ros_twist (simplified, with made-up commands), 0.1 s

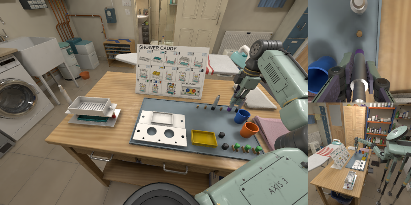R 752 -332 91, 0 0 -100, 100 -1 0, 17. Base. Head 8 42. Camera 239 12 492, 73 10 -68, 14 -99 0

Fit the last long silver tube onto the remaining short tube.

twist: {linear: {x: -0.001, y: 0.004, z: 0.133}, angular: {x: 0.00, y: 0.00, z: 0.00}}
gripper: {position: 0.007}
cmd_vel: {linear: {x: 0.000, y: 0.000}, angular: {z: 0.00}}
head: {pan: 0.00, tilt: 0.00}
